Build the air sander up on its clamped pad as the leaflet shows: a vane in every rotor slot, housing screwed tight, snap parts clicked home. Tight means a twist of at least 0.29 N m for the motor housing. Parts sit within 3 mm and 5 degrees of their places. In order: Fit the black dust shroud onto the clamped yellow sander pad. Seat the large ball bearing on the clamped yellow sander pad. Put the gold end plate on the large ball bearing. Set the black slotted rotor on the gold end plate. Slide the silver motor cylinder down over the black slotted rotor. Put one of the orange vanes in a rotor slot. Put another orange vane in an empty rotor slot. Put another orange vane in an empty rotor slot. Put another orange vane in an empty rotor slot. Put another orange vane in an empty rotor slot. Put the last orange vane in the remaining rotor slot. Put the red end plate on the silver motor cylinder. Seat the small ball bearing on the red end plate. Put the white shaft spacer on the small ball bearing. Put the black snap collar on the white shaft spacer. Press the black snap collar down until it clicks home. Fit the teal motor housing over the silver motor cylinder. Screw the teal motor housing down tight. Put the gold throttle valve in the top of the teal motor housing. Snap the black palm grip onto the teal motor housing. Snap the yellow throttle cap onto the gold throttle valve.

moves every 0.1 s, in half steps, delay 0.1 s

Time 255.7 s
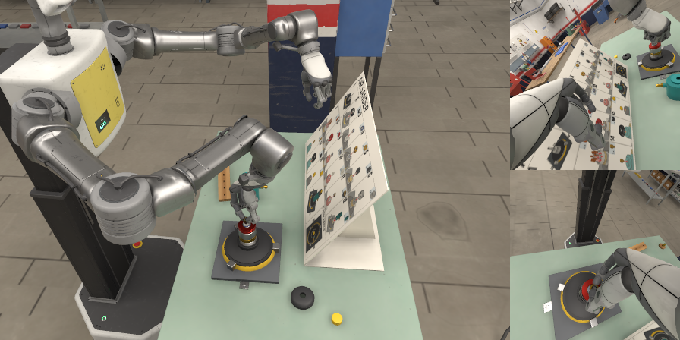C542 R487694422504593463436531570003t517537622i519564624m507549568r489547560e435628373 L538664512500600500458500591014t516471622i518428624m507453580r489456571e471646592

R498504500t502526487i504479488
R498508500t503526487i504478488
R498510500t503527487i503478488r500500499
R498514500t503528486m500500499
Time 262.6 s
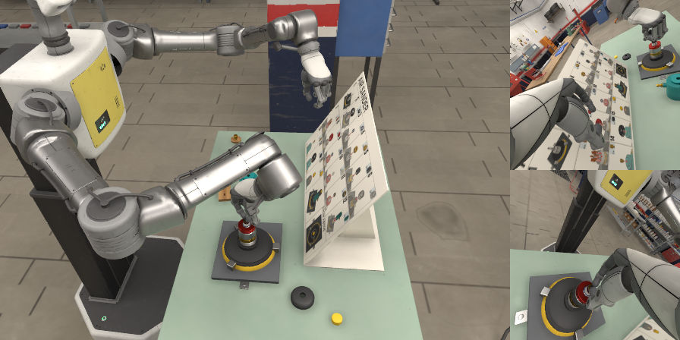C542 R488693422501600500432500574000t518541622i520559622m507547580r489544571e430633369 L538664512500600500458500591014t516471622i518428624m507453580r489456571e471646592

R498518500i499503502
R498520500t500502500i500499501m500500499
R498522500t501508498i501494498m500500497r500500497
Rt500506499i500496499m500500496
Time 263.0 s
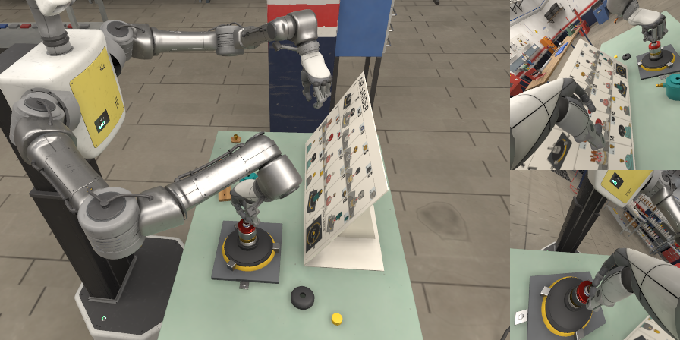C542 R488694422501600500432500574000t518541621i520560622m507547580r489543571e430634369 L538664512500600500458500591014t516471622i518428624m507453580r489456571e471646592

Rt500503500i500498500r500500497
Rm500500498r500501498
hold
R498514500
R498504500
R498496500
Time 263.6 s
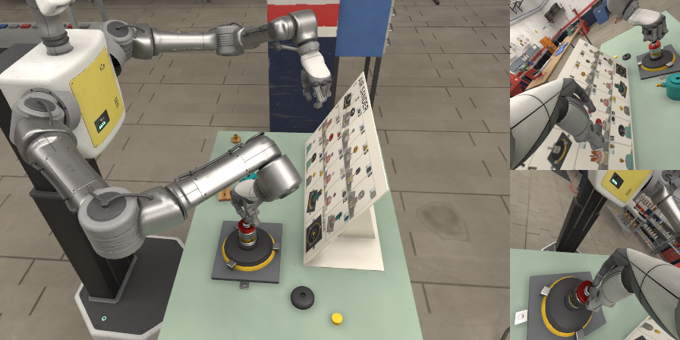C542 R488694422501600500432500574000t518540620i520559621m507547576r489544567e430634369 L538664512500600500458500591014t516471622i518428624m507453580r489456571e471646592

R498490500r500499501e502490501
R498488500
R496490501t499497501i499503502m500500502r500499504
hold
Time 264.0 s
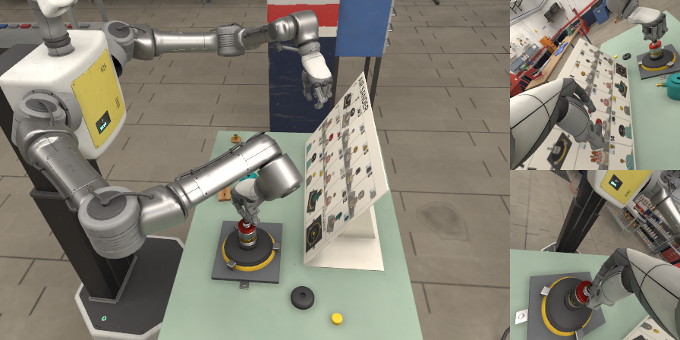C542 R488693422500600500432500574000t519543621i520558622m507547576r489544568e430632369 L539664512500600500458500591014t516471622i518428624m507453580r489456571e471646592

Rm500500502
Rm499500502
Rm499500502
Ri500500501m500500502
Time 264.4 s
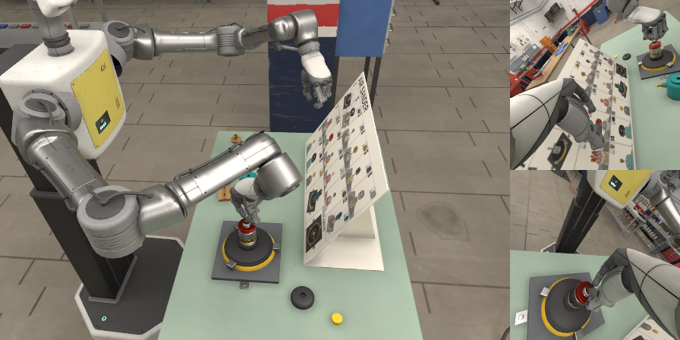C542 R488692422500600500432500574000t518540622i519562624m507547578r489543571e430632369 L538664512500600500458500591014t516471622i518428624m507453580r489456571e471646592

Rt499495505i499507505m500501507
Rt495479512i498524512m499505526
Rt493462512i504541511m497530548
Rt493459505i505536504m497559546
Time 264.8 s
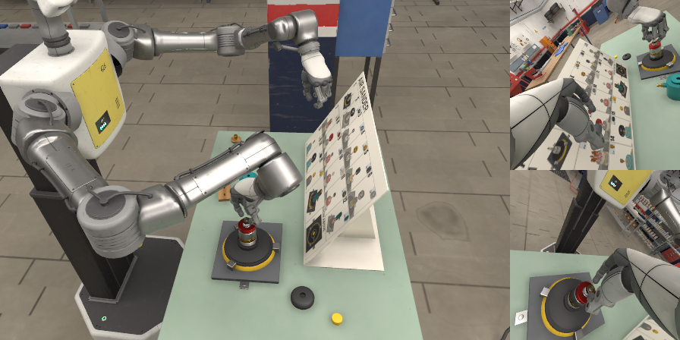C542 R488692422500600500432500574010t516533628i518572631m507547589r489543571e430632369 L538664512500600500458500591014t516471622i518428624m507453580r489456571e471646592

Ri506524498m501553526
Ri505509498m503535506
Rt499494499m503515500
Ri502503499m501507500
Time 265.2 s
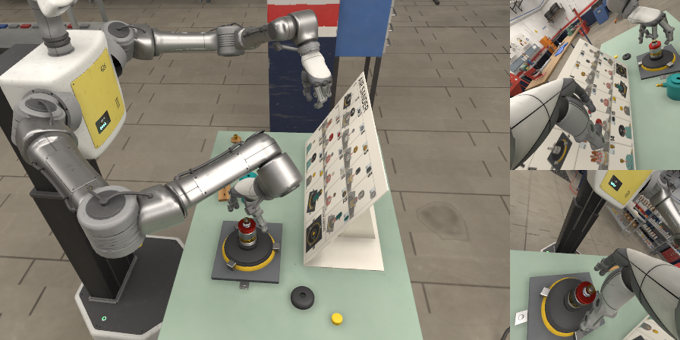C542 R488692422500600500432500574101t509492634i525611635m506608636r489543571e430632369 L538664512500600500458500591014t516471622i518428624m507453580r489456571e471646592

R498492500t501504500i500499500m500496500
R497474503t501509501i500495501m500490500
R496458509500498500500t502510501i500492501m500489500
R498452523500494500500t502510500i500490500m500490500
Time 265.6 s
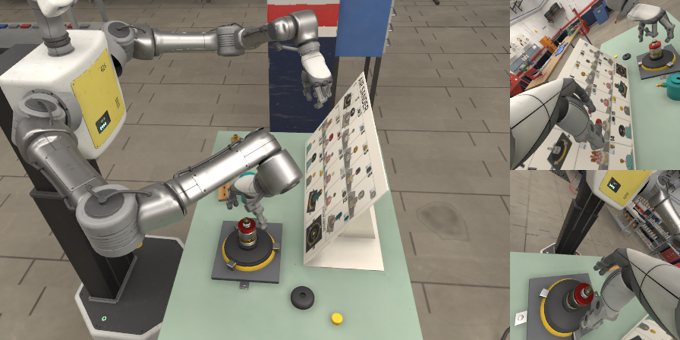C542 R488690422500600500432500574096t510495634i526609635m507606635r489543571e430631369 L538664512500600500458500591014t516471622i518428624m507453580r489456571e471646592

R497456546500488500500t501503500i500490500m500495500
R498468575500478500500t500503500i500498500m500497500
R499482593500468500500i500498500e558498560 L499498502
R497494596498464500500t500506500i500499500m500497500e560504567
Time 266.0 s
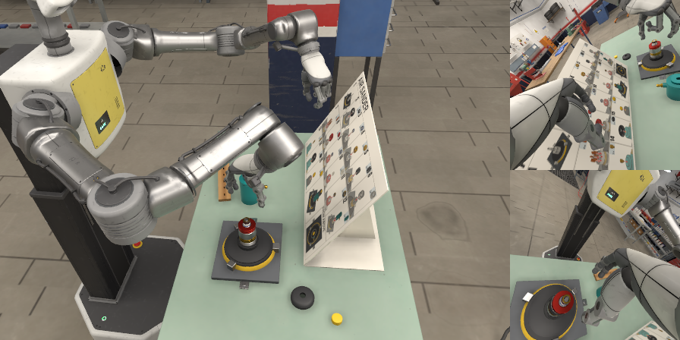C542 R487682432501600500426500567079t511503634i526598636m507598635r489543571e435628373 L538664512500600500458500591014t516471622i518428624m507453580r489456571e471646592

R498502591498464500500t500498500i500502500m500499500e557510572
R497508587500462500500t500500499i500500499e557512578
R495512588502462500500t500506500i500498500m500497500e551514580
R496518590500462500500t501522499i499490500m500490499r500501497e549518587
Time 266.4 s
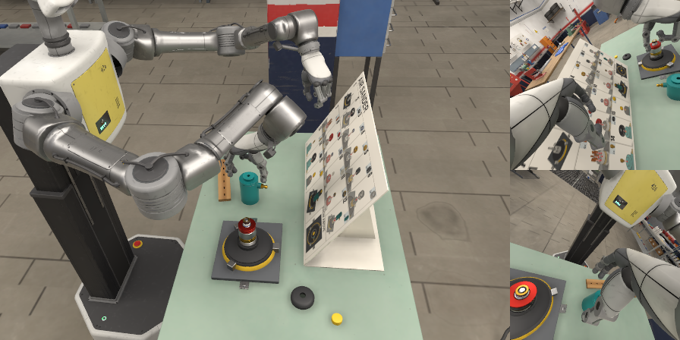C542 R488683454500600500408500540076t511505634i526598636m507596635r489543571e447629388 L538664512500600500458500591014t516471622i518428624m507453580r489456571e471646592

R496520592500464500500t500499500i500499500m500501500r500500501e546500592
R494532584500470500500m500505500r500500501e538498585
R499532568500478498500e529502573
R498532540500488498500
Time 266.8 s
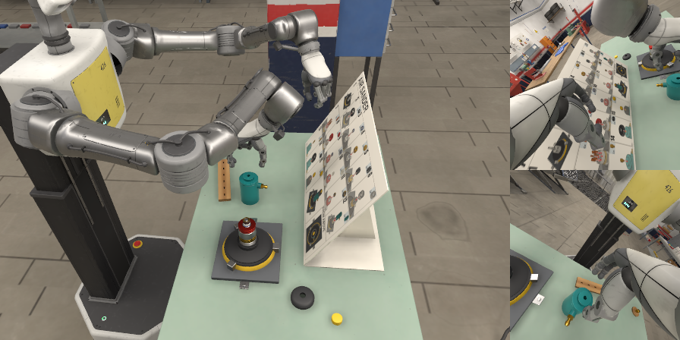C542 R487688473499600500401500517072t512508634i525596636m507596635r489543571e456630406 L538664512500600500458500591014t516471622i518428624m507453580r489456571e471646592

R496524517
R497514503502500500500
hold
hold
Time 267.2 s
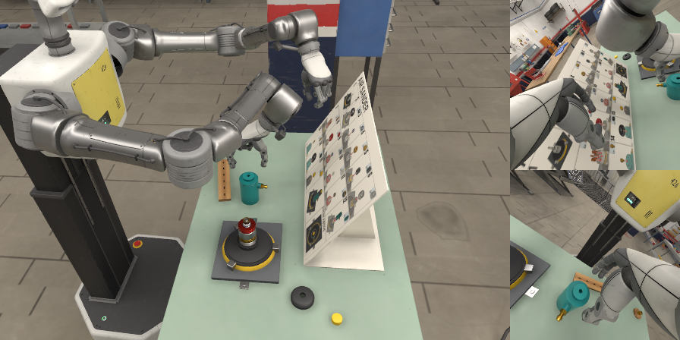C542 R488693477500600500401500513075t511506634i525597635m507597635r489544571e459632412 L539664512500600500458500591014t516471622i518428624m507453580r489456571e471646592

hold
R496514493
R494532485
R496538483
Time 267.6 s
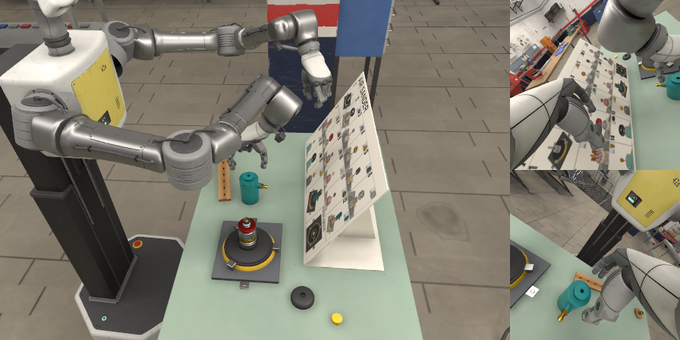C542 R487695476500600500401500513075t511506634i525597635m507597635r489544571e458633412 L538664512500600500458500591014t516471622i518428624m507453580r489456571e471646592

R497536486
R496532491
R497526495
R497512497
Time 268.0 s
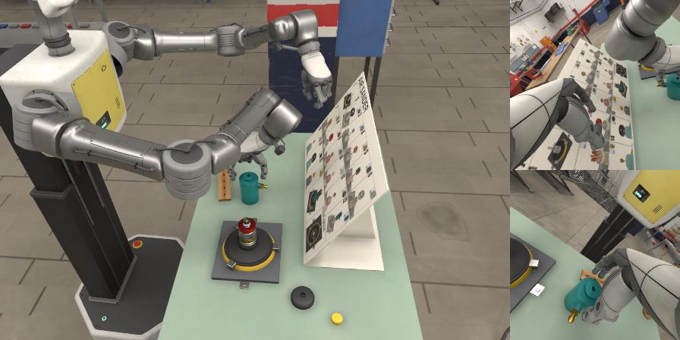C542 R487703474500600500401500513075t511506634i525597635m507597635r489544571e457638410 L539664512500600500458500591014t516471622i518428624m507453580r489456571e471646592

hold
hold
Rt500502500i500499500m500498500
Rt501506500i500495500m500495500
Rt501509500i500492500m500492500
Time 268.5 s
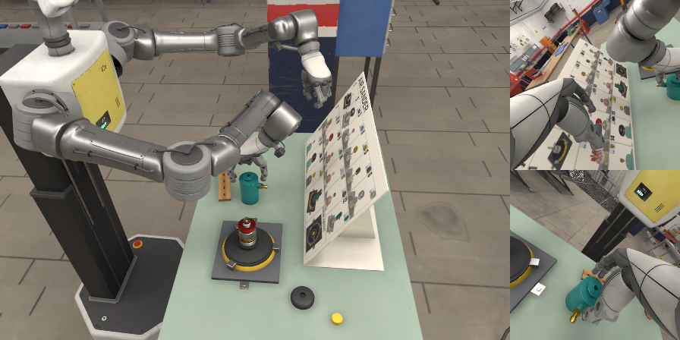C542 R487704473500600500401500513074t511506634i525596635m507596635r489544571e457639410 L538664512500600500458500591014t516471622i518428624m507453580r489456571e471646592

Rt502511500i500490500m500490500
Rt501504500i500490500m500490500
Rt500504500i500499500m500499500r500500499
Rt500511499i500498500m500498499r500500497
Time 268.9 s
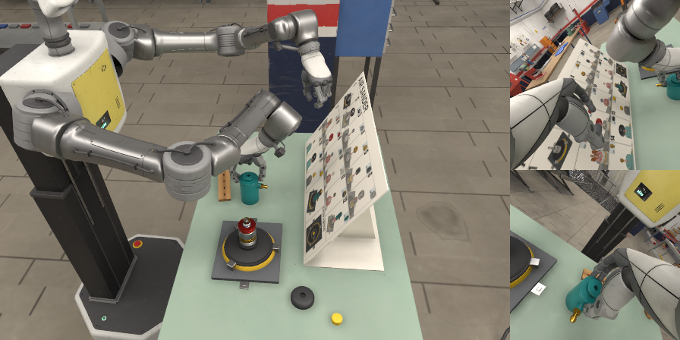C542 R487704473500600500401500513054t513515634i526585636m507585635r489544571e457639410 L539664512500600500458500591014t516471622i518428624m507453580r489456571e471646592

Rt501519497i499495499m500495498
Rt501518497i499493499m500493498r500500497
Rt501519497i499488499m500488498r500500497
Rt501519497r500500497
